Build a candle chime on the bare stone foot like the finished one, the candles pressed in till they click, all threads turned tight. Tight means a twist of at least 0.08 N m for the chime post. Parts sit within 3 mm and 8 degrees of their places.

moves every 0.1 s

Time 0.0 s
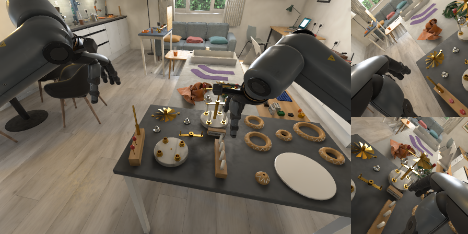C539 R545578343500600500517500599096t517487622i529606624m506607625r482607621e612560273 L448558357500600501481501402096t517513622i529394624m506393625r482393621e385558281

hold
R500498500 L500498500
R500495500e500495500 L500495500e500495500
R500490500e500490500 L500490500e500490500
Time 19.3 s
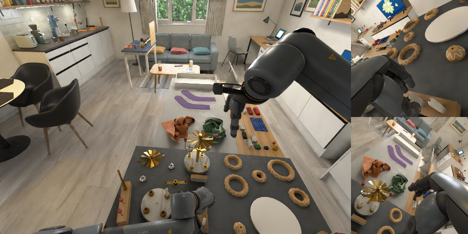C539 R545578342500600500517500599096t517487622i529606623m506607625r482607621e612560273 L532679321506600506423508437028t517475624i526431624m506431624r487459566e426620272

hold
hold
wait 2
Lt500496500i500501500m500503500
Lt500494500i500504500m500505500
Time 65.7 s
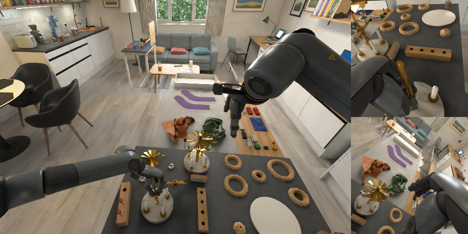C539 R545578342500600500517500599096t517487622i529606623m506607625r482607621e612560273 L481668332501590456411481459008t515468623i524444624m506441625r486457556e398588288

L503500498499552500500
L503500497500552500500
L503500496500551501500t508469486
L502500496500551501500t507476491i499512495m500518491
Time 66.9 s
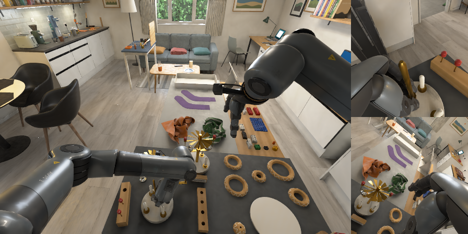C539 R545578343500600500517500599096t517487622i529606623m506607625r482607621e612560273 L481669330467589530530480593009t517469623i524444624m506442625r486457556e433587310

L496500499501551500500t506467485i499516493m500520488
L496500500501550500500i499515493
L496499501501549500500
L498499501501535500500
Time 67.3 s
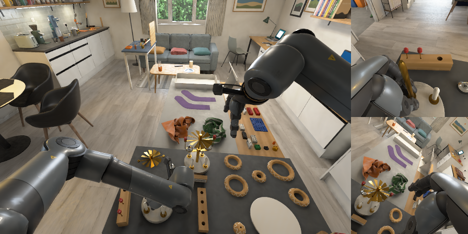C539 R545578343500600500517500599096t517487622i529606623m506607625r482607621e612560273 L481669330497589545586479546009t516469623i524445624m506443625r486457556e429581311

L500499501500515500500
hold
hold
L501499500501500499500t505470488i499513494m500518490
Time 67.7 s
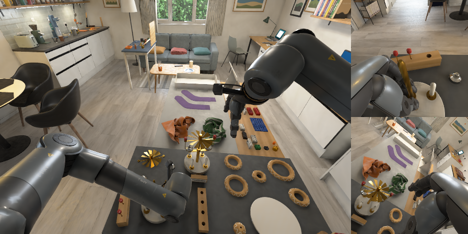C539 R545578342500600500517500599096t517487622i529606623m506607625r482607621e612560273 L481669330503589545592480534008t517469623i524444624m506442625r486457556e428580311

Lt502486496i499506498m500509496
L501499501501501499500t500501500i500500499m500499500
L501500501501498499500t500501500i500499500
L502500501501478499500t500502500i500499500m500498500
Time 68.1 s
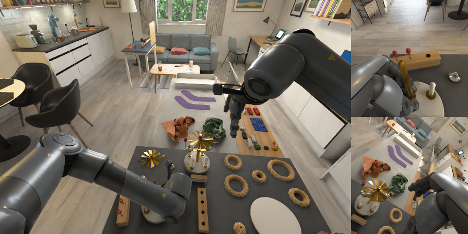C539 R545578343500600500517500599096t517487622i529606623m506607625r482607621e612560273 L481668330504589546592479534012t516470623i524442624m506441625r486457556e428580311

L504500500500457500500t501502500i500499500m500498500
L504500500500449500500t501504500i500497500m500496500
L504500501500449500500t500505500i501490500m500492499r500502504e511512498
L503500502500449500500t500502500i501490500r500503506
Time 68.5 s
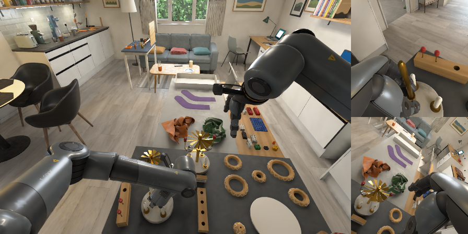C539 R545578342500600500517500599096t517487622i529606623m506607625r482607621e612560273 L481668330474589538549479585019t517474623i525439624m506437625r486457557e433586310

L503500502499449499500i501493500m500496500r500502507
L502501502500450499500i500498500r500501506
L500501503500450500500i500501500r500500505
L500500504500450500500
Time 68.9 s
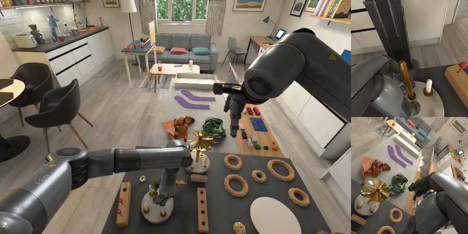C539 R545578342500600500517500599096t517487622i529606623m506607625r482607621e612560273 L482668330456589508476480595025t517474623i525432624m506432625r487460565e432590308

L500500504500450500500e478501492
L499500504500449500500
L497500504500450500500
L497500503501450499500
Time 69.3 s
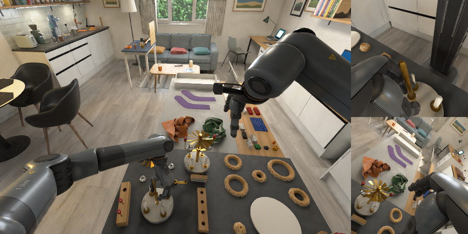C539 R545578342500600500517500599096t517487622i529606623m506607625r482607621e612560273 L482668331462589474417480552025t517474623i525433624m506433625r487459566e421591303

L496500502501450500500
L496500502500450500500e459496473
L496500501500449500500e459493470
L496500500501450500500e461492467
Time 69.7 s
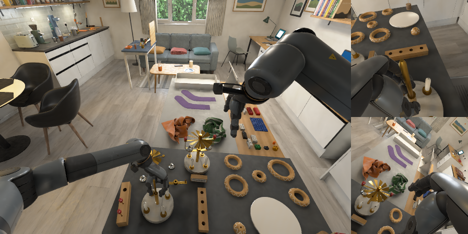C539 R545578342500600500517500599096t517487622i529606623m506607625r482607621e612560273 L481668332491589455404480480024t517474623i525433624m506433625r487459566e404590292

L496500499501450500500
L497500498501452499500e472500462
L498500496501454499500e480514456
L498500495500454500500e489526450
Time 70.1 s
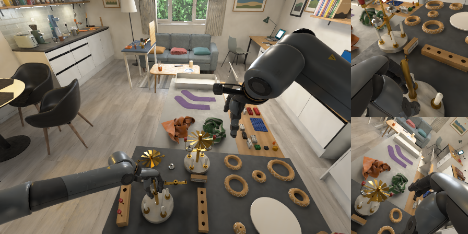C539 R545578342500600500517500599096t517487622i529606623m506607625r482607621e612560273 L480668332523589460442480421024t517474623i525433624m506433625r487459566e391591276

L499500495501453500500
L500500496501452500500
L500500495501450500500
L500499497501463500500
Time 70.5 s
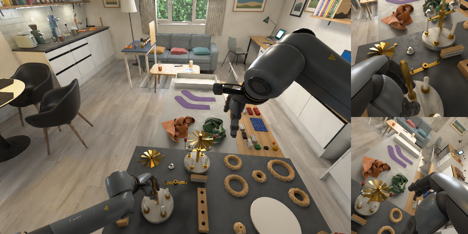C539 R545578342500600500517500599096t517487622i529606623m506607625r482607621e612560273 L480668332544588485508479403024t517474623i525433624m506433625r487459566e396608252

L500499498501484501500
L501500500501497501500
hold
Lm500502500
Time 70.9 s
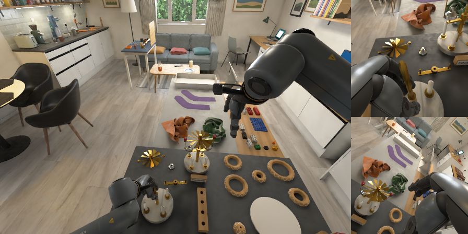C539 R545578342500600500517500599096t517487622i529606623m506607625r482607621e612560273 L479668332546589492523480405024t517474623i525433624m506433625r487459566e399612248

L501500499t500496500i500504500m500506500
L502500499500501500500
L502501500t500496500i500504500m500506499
Lt500496500i500505500m500506499
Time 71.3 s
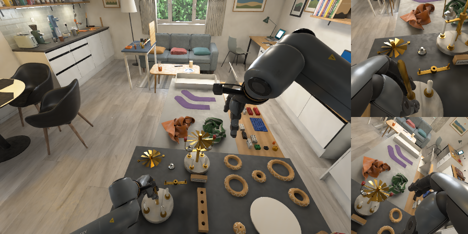C539 R545578343500600500517500599096t517487622i529606623m506607625r482607621e612560273 L480668332546589492522480405016t517470623i525437624m506438625r487459566e399612248

Lm500505500
Lt500501500i500505500m500499500
Li500505500m500499500
Li500505500
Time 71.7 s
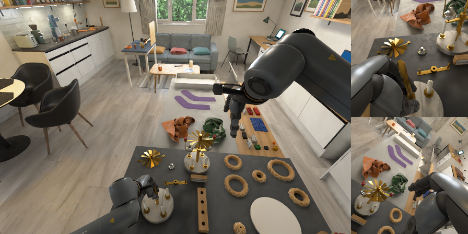C539 R545578342500600500517500599096t517487622i529606623m506607625r482607621e612560273 L480668332546589492522480405013t517471624i525442625m506440625r487459566e399612248

hold
Lt501491498i500504498m500504498r500500499
Lt502483495i499507496m500508496r500500497
Lt502483495
Lt502482495i499508497m500508497r500500497
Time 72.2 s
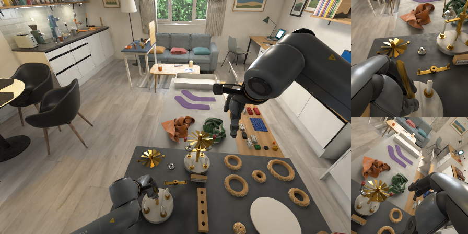C539 R545578342500600500517500599096t517487622i529606623m506607625r482607621e612560273 L480668332546589492522480405009t517469623i524444624m506441624r487459564e399612248

Lt502479493i499509497m500510496r500500497
Lt503477491i499511496m500512495
L499500500500501500500r500500497
L500500501500516500500r500500497
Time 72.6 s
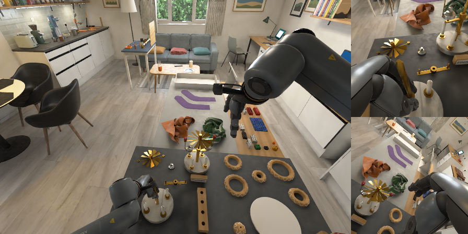C539 R545578342500600500517500599096t517487622i529606623m506607625r482607621e612560273 L480668332545589492521480404009t516468623i524444624m506441624r487459561e399612248

L502500502499537500500t503477491m500513494
L502500503499549500500r500499497
L502500503499551499500t505474490i499513495m500515493
L502500503499549500500t505470487i499515494m500517492
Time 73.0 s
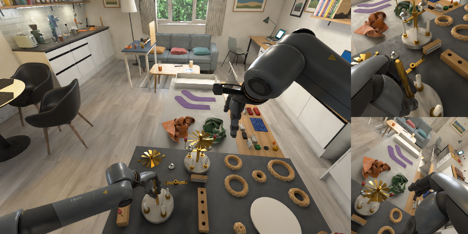C539 R545578342500600500517500599096t517487622i529606623m506607625r482607621e613560273 L482668332531589466459481411008t516467623i524445624m506440624r487459557e391595269

L502500502499547501500t506468485i499515493m500517491r500499499
L502500502499548500500
L503500501499551499500
L503500501500552499500
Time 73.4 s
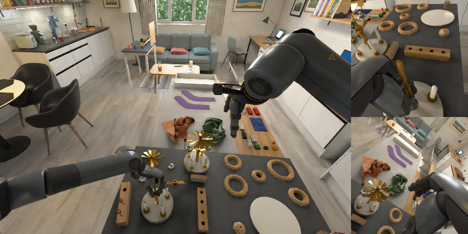C539 R545578343500600500517500599096t517487622i529606623m506607625r482607621e612560273 L481668332501589455410481460008t516467623i524445624m506441624r486458557e399589288

L504500500500553500500
L504499499500553501500
L504500499500553501500
L504500498500553501500
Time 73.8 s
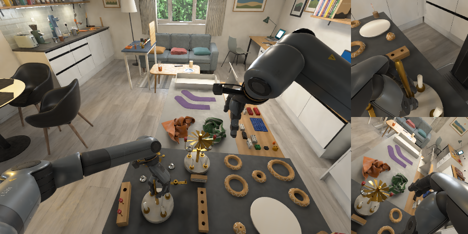C539 R545578343500600500517500599096t517487622i529606623m506607625r482607621e612560273 L482669331469590468408481535008t516467623i524445624m506440624r486458557e416591300

L503499497500553501500
L502499497500553501500
L502499497500553501500e529494514
L501499497501553501500
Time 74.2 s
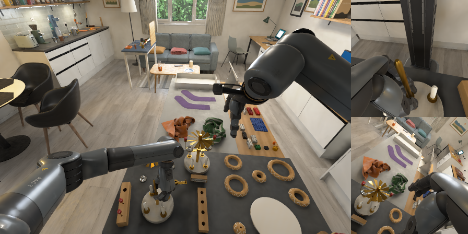C539 R545578342500600500517500599096t517487622i529606623m506607625r482607621e612560273 L482669330456590499460481589008t516467623i524445624m506440624r486458557e430590307

L501499497501553501500
L500499497501553501500
L499500497501553501500
L499500498501553500500
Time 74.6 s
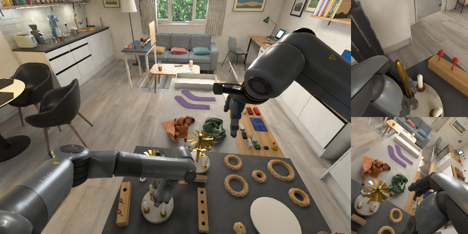C539 R545578342500600500517500599096t517487622i529606623m506607625r482607621e612560273 L481669330468589532534480592008t516467623i524445624m506440624r486458557e433587309

L498499498501553500500e493485505
L498500499501553500500
L498500499501553500500
L497499500501553500500t507469486m500519490
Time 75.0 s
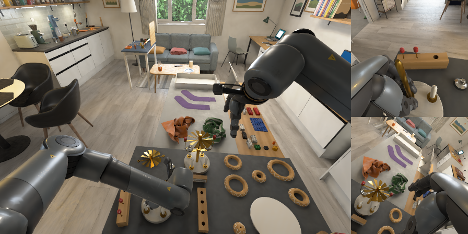C539 R545578343500600500517500599096t517487622i529606623m506607625r482607621e612560273 L481669330501589546589479540008t516467623i524445624m506440624r486458557e428580311

L497500501500553500500
L498500502500553500500
L498499502501552499500
L498499501500542499500
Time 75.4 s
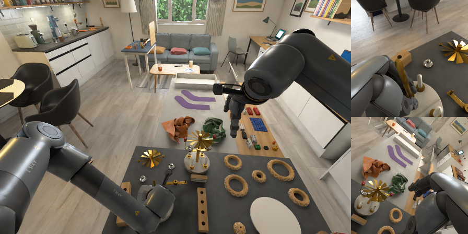C539 R545578343500600500517500599096t517487622i529606623m506607625r482607621e612560273 L481669331533589532591479464008t516467623i524445624m506440624r486458557e419569311

L499499500500521499500
L500499499500506499500
hold
hold
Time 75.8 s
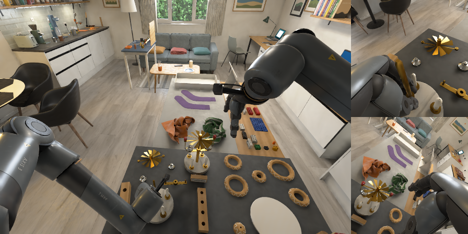C539 R545578342500600500517500599096t517487622i529606623m506607625r482607621e612560273 L481669330539589525582479447008t516467623i524445624m506440624r486458557e415566310

Lt503482494i499508497m500511495
L500499500500501499500t500498500i500501500m500501500
L500499500500502500500t500501500i500499500m500499500
L500500500500498500500t500501500i500499500m500498500
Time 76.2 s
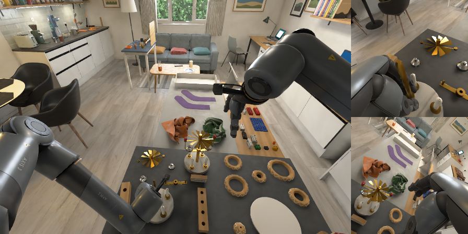C539 R545578342500600500517500599096t517487622i529606623m506607625r482607621e612560273 L481669331539589525582479446011t516469623i524443625m506439624r486458557e416566310

L501500499500478499500t500501500i500498500m500497500
L502500497500457499500t500502500i500498500m500497500
L503500497500449500500t501506500i501491500m500494500r500501503
L504500498500448501500t501505500i501491500m500496500r500502506
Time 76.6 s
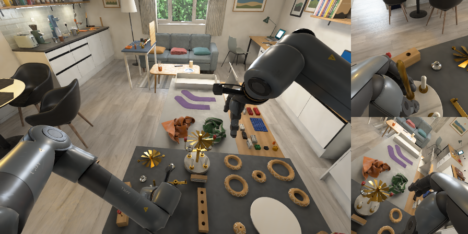C539 R545578342500600500517500599096t517487622i529606623m506607625r482607621e612560273 L481669330519588543598478502020t516473623i525438624m506435624r487458558e422574311

L504500498499448501500t501503500m500497500r500502507
L504500499499449500500r500501506
L504500500500449500500t500499500r500500504
L503500501500450500500r500500503
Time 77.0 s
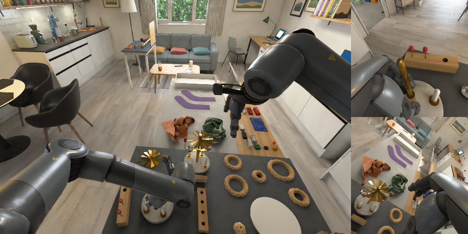C539 R545578342500600500517500599096t517487622i529606623m506607625r482607621e612560273 L482669330484589543568479570025t517474623i525433625m506433624r487460565e431584310

L503500501500450500500
L503500502500450500500
L503500503500450500500
L502500504500450500500e497505497
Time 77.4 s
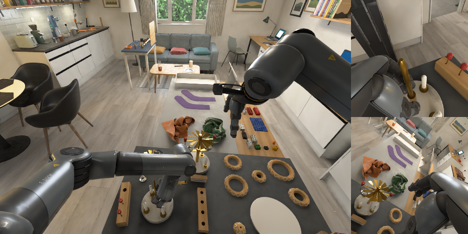C539 R545578342500600500517500599096t517487622i529606623m506607625r482607621e612560273 L482669330459589519501479598024t517474623i525433625m506433624r487460566e434589308

L501500504500450500500e491503496
L500500504500450500500e484504493
L499500504500450499500e477504490
L498500504500449500500e470503487
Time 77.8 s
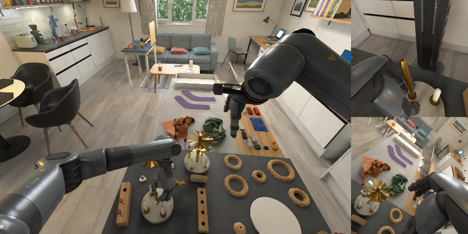C539 R545578342500600500517500599096t517487622i529606623m506607625r482607621e612560273 L482669331458589485433480572024t517474623i525433625m506433624r487460566e428591306

L497500504500449500500e465502484
L496500503501450500500
L496500502501450500500
L496500501501450500500
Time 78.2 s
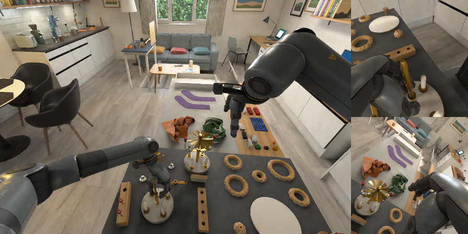C539 R545578342500600500517500599096t517487622i529606623m506607625r482607621e612560273 L482668332480589459402480505024t517474623i525433625m506433624r487460566e412591297

L496500501501450500500
L496500500501454499500
L498499499500471499500e478493481
L500500498500490499500
